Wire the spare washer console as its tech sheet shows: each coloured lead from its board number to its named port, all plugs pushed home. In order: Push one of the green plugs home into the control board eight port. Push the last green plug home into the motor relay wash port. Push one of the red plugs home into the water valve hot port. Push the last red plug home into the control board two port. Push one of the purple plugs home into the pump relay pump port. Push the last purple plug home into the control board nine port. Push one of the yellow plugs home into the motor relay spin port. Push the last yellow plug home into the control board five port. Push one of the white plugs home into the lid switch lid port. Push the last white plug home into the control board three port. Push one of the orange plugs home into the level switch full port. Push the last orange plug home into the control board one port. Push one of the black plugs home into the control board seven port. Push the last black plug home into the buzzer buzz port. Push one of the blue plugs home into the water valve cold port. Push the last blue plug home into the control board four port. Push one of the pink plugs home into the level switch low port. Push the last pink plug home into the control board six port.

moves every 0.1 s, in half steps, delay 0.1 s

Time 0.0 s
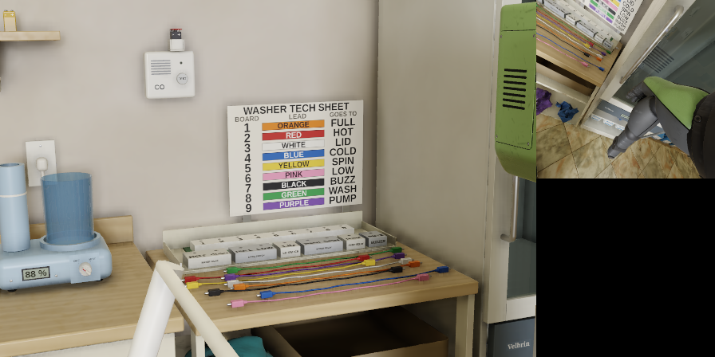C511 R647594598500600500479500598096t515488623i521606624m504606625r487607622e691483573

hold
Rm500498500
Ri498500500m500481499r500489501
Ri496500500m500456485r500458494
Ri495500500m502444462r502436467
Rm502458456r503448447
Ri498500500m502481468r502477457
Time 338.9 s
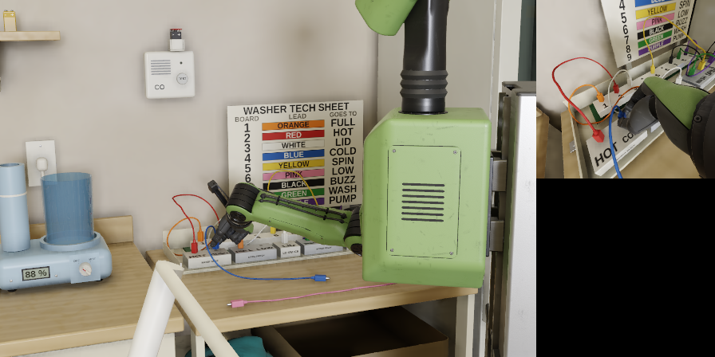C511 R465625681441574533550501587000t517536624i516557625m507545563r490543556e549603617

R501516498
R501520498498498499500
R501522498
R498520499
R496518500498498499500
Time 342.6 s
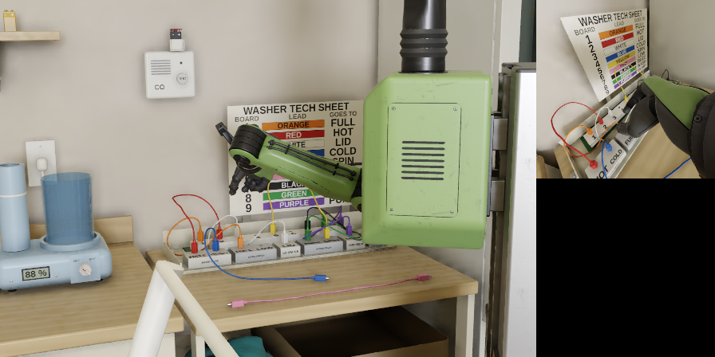C511 R480588673453574548570498571011t516528624i515566626m506543574r490540566e553578622

R501452498e502454501
R501450498e500454500
R501452498e500454500
R500452500e500454500
R500452500e500454500
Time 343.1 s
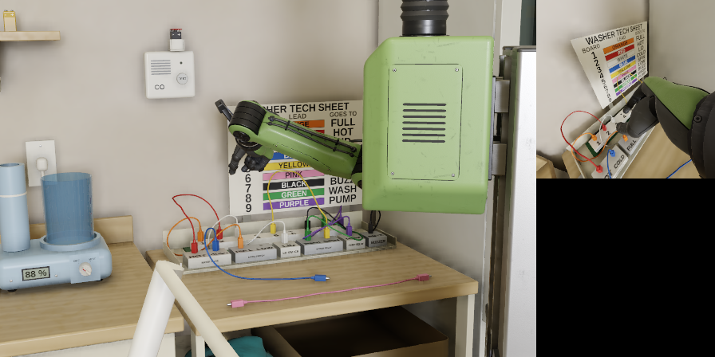C511 R480575673454574548570498571011t516528624i515566626m506543574r490540566e553566622

R500452500e500454500
R502454501e502454501
R502452501e502454501
R500454500e502454501
R501462498e504456497
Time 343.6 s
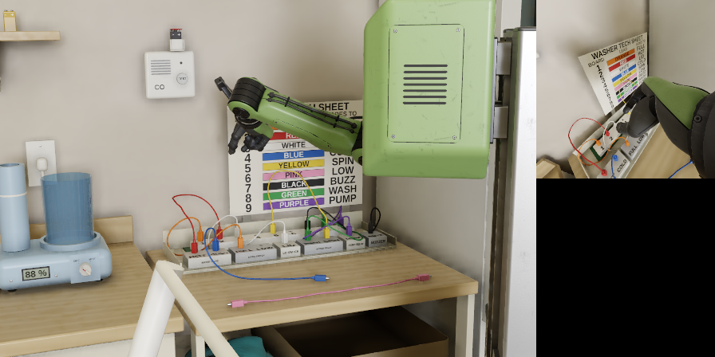C511 R480563673454574548570498571011t516528624i515566626m506543574r490540566e553553622

R501476498e504468497
R500488500
hold
hold
hold
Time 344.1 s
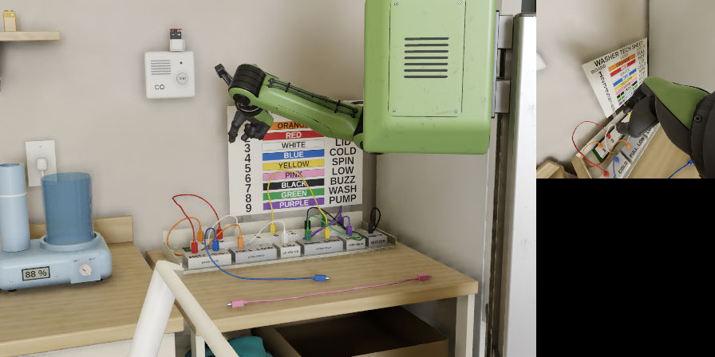C511 R480559673453574548570498571011t516528624i515566626m506543574r490540566e553549622

hold
R501496498
R501496498501502503500
hold
R500498500500500500500
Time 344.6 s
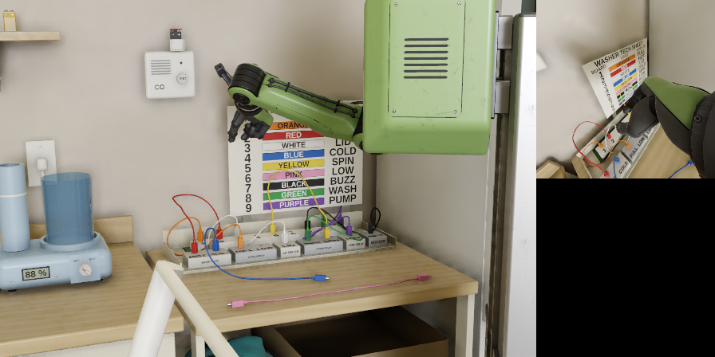C511 R480558673453574549571499571011t516528624i515566626m506543574r490540566e553549622

hold
hold
B500500501
B500500511
B500500529
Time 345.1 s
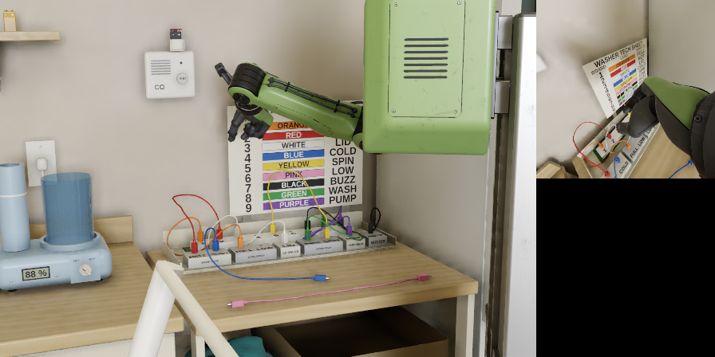C511 R479558673453574548570498571011t516528624i515566626m506543574r490540566e552549622

R497500498 B500500546
B500500552
B500500546
B500500528
hold
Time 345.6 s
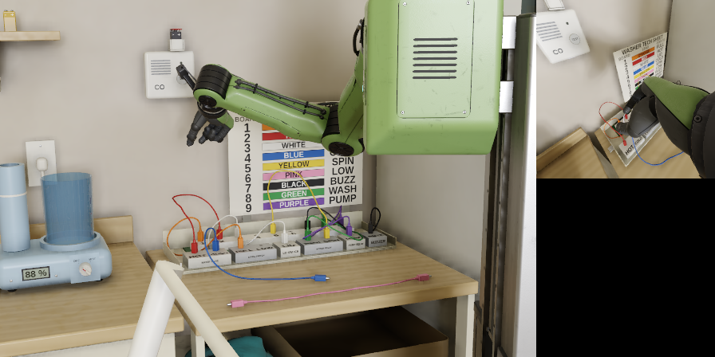C511 R454558657446574540558498581011t516528624i515566626m506543574r490540566e535549619

R506498502
hold
hold
R497500498
hold
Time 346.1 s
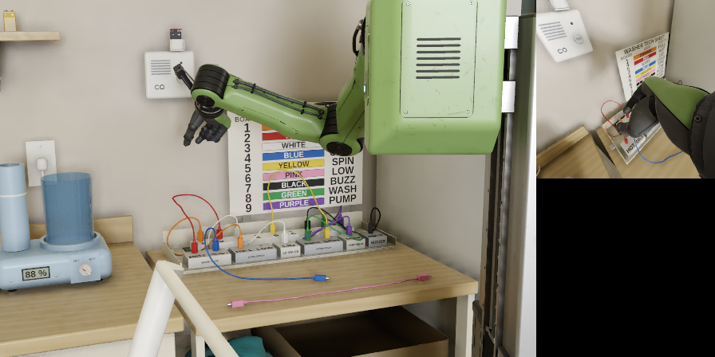C511 R455558658446574540559498581011t516528624i515566626m506543574r490540566e535549619

hold
hold
E492502
E468505
E436510
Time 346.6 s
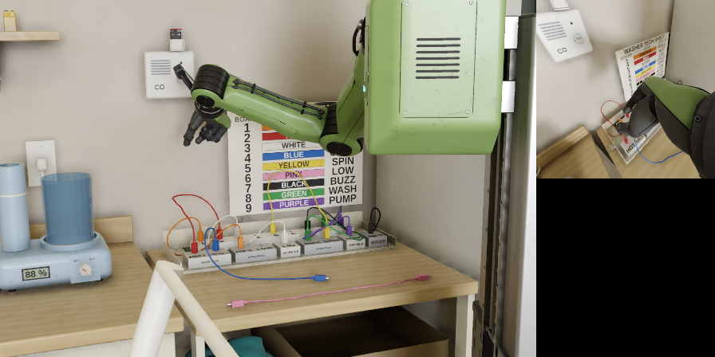C511 R455558658446574540559498581011t516528624i515566626m506543574r490540566e535549619

E409513
E399515
E411513
E441509
hold
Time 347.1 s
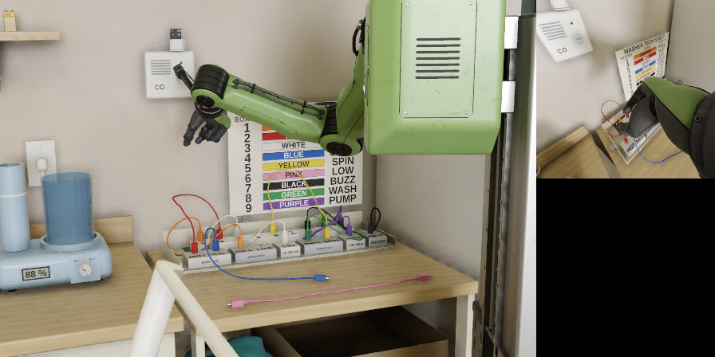C511 R455558658446574540559498581011t516528624i515566626m506543574r490540566e535549619

hold
hold
hold
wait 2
R512524502496500485500
R523550505490502470500
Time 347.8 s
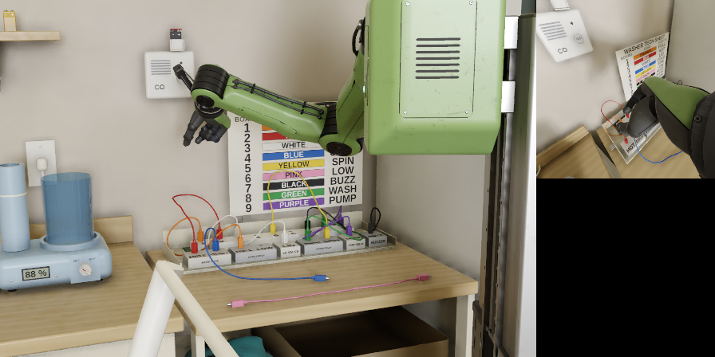C511 R455558658446574540559498581011t516528624i515566626m506543574r490540566e535549618

R531564506485502462500
R531562506485500462500
R532560504485500464500
R534560505485498464500
R536562505483498463500
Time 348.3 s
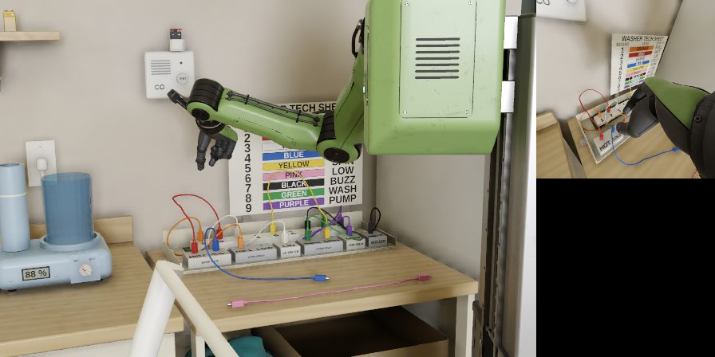C511 R464575659474592530557489582011t516528624i515566626m506543574r490540566e533553615

R538562505483498463500
R540560504481500465500
R542558504481498465500
R544556504480498467500
R546556502478498467500
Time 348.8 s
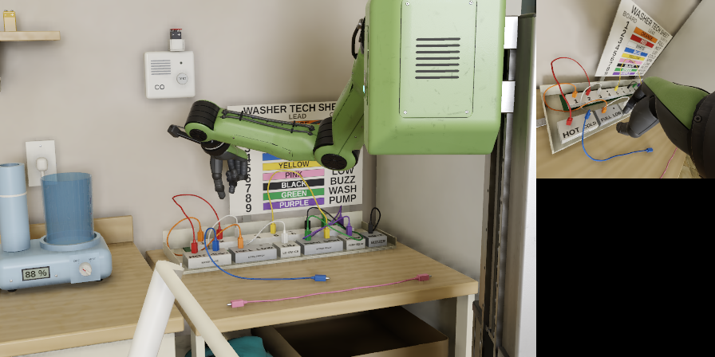C511 R475591660504599514551486585011t516528624i515566626m506543574r490540566e532556613

R549554499478498467500
R549552497478498469500
R553552497476498468500
R555552496474498468500
R557550494474498470500
